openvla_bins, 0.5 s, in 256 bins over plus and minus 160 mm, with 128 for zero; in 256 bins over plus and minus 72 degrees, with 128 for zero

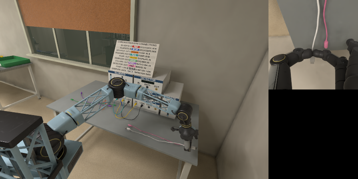R 368 381 886, 26 89 37, 48 -45 75, 0, tips 0 -13 158, 30 99 174, 0 8 160, -30 97 175. Base. Camera 774, 4 -89 -45

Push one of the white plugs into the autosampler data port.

121 117 134 128 124 126 0 128 126 130 128 137 123 128 132 131 128 139 122 128 128 128
